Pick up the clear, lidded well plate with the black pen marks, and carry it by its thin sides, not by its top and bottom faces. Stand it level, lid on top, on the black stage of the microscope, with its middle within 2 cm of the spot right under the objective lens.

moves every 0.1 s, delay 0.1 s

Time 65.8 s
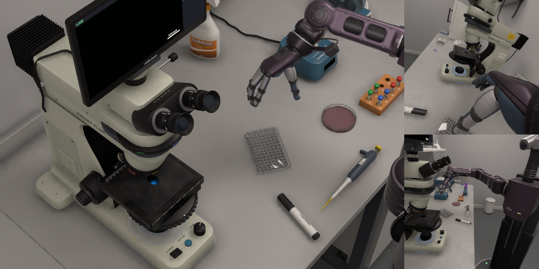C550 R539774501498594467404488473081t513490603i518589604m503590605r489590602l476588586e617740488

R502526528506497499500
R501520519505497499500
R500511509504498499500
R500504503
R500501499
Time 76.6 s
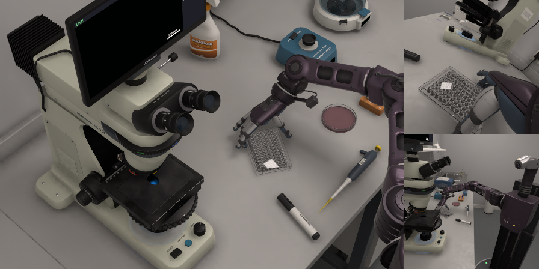C550 R536824510504596474405495469081t514478599i521613589m503589606r489589602l470601574e606767491

Rt498529505r500488500
Rt496536504r500492499
Rt494540503m501486499r500491499
Rt496536503m501482498r501486499
Rt496532502m502479498r501481500
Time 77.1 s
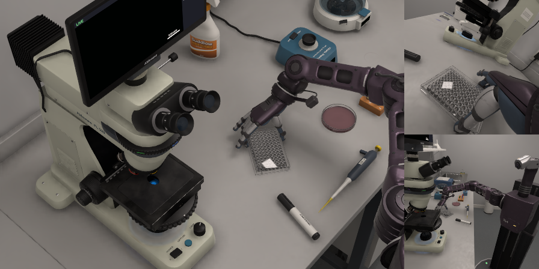C550 R536824510503596474405495469081t512495604i521613589m502584605r488582602l470601574e606767491

Rt495533501
Rt493534501
Rt491535501r502482500
Rt489535500
Rt488536500
Rt488537500m501479499
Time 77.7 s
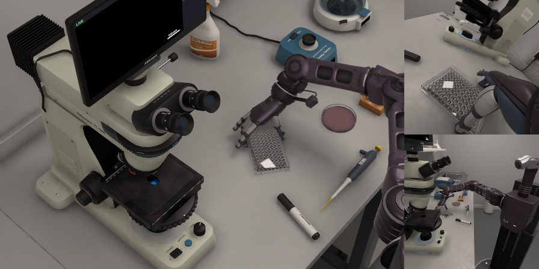C550 R536823510504596474405495469081t510494604i521613589m502583605r489581602l470601574e606766491

Rr501481500
Rt494537500
Rt498537501
R500500499t502537502
R500491499t505536502
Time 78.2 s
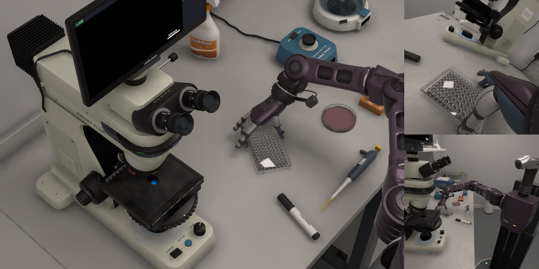C550 R536823510504597474405496469081t506494603i521613589m502583605r488582602l470601574e606766491

R500482499t505535502
R499476498t502535502m501479498r501481500
R500476498t495535501r501483500
R500485499t488536500
Rt486536500
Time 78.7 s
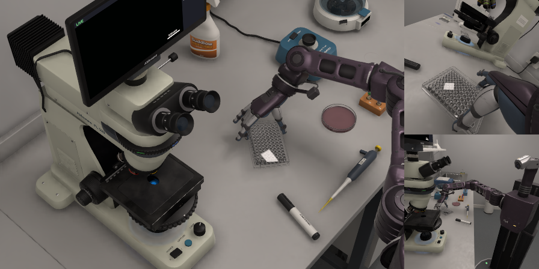C550 R536814510503597474405495469081t514494604i521613589m501583605r488580602l470601574e607765491

Rt487536500
Rt490537500r502482500
Rt493538500
Rt497538501r502481500
Rt502537502r501480500
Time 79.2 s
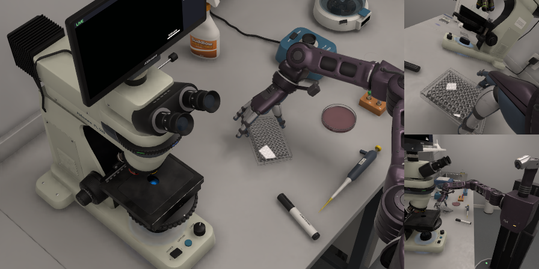C550 R536814510504596474405495469081t504494603i521613589m501583605r488582602l470601574e607765491

R499497498500501500500t505537502
R498491494500505500500t507537502
R496484489500509500500t504536502r501481500
R494476484499514499500t498536501r501482500
R492469480498518499500t490536500r502484500
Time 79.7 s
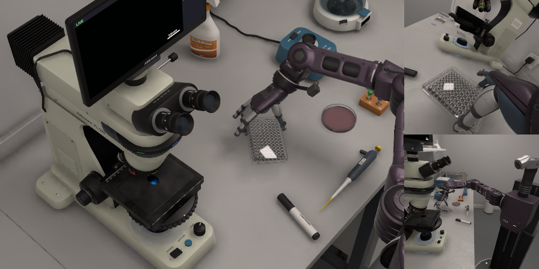C550 R535811508502596474403495475081t514494604i521613589m501583605r487580602l470601574e610764490

R490463477498521499500
R489460474498523500500t489535500
R489459473498524500500t491536500r502483500
R489460473498524500500r502482500
R489460473497523499500t493537501m502479499
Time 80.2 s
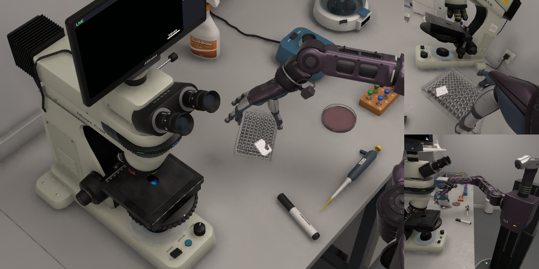C550 R530792497493596472401496512081t509494604i521613589m501583605r487581602l470601574e619754486

R488459473497524499500
R486460471497523500500e494476496
R483465469497521500500t497538501e487478498
R480475469498515500500t500538502m501479498r501481500e480484502
R479485471499510500500t502538502e476489504
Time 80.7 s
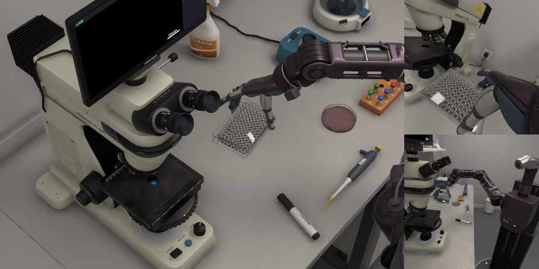C550 R523772483483595474414498551081t506493603i521613589m501583606r487581602l470601574e618740484

R482494478t502537502m501478498e480494504
R487498485e485499504
R494499491t496537501r502482500
Rt494536501m503479498r502483500
Rt493536501
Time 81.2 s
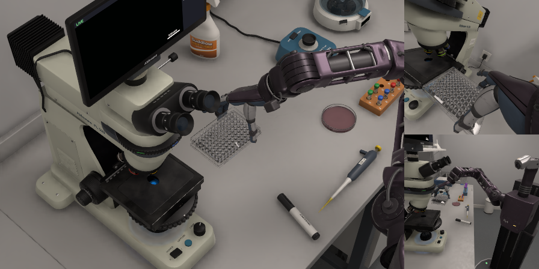C550 R515768474481595475418499558081t512494604i521613589m500583606r486580602l470601574e609737485

hold
R499500499t492536501
hold
R496500495
R492500489500498500500t493537501
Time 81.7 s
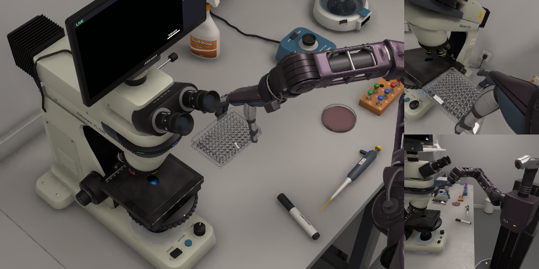C550 R515768474481595475418499558081t509493604i521613589m500583606r486581602l470601574e609737486

R486501481500496500500
R481501476500495500500t495537501m502478498r502482500
R479502473500495501500
R478502472500496501500t497537501
R479502473t498537501e468505503
